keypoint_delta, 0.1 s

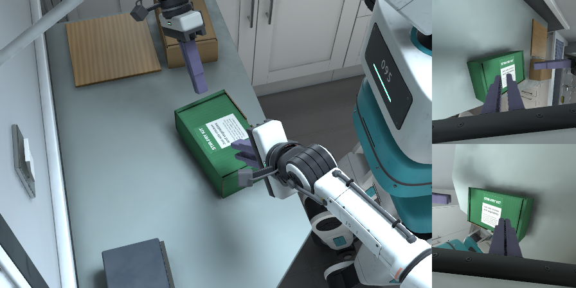R -34 876 797, 26 85 -46, -42 53 73, 1. L 49 858 615, -37 68 63, -34 -73 59, 12. Base. Camera 1931, 0 81 59, 100 0 0

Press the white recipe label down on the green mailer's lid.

R477478541517479471483521529 L523477475491490514523540460 B500500500
